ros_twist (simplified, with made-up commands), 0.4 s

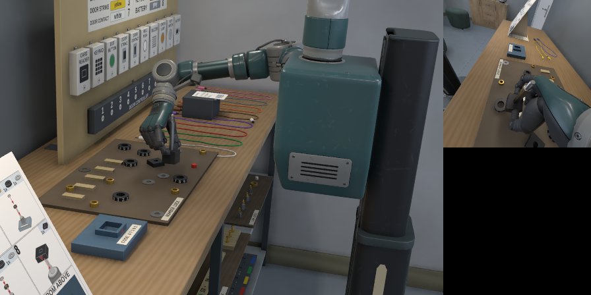R 419 -348 70, -36 13 -93, 31 95 2, 18, tips 15 23 108, 27 68 109, 6 44 63, -10 41 57, -22 42 51. Base. Camera 16 1088 605, 17 -93 -32, -98 -20 6

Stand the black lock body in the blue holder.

twist: {linear: {x: 0.010, y: 0.207, z: 0.011}, angular: {x: 0.03, y: 0.02, z: -0.67}}
gripper: {position: 0.003}
thumb: {thumb_x: 0.003, thumb_y: -0.003, thumb_z: 0.001}
index: {index_x: 0.001, index_y: 0.003, index_z: 0.001}
middle: {middle_x: 0.000, middle_y: 0.000, middle_z: 0.000}
ring: {ring_x: 0.000, ring_y: 0.003, ring_z: -0.001}
little: {little_x: 0.000, little_y: 0.000, little_z: 0.000}
cmd_vel: {linear: {x: 0.000, y: 0.000}, angular: {z: 0.000}}
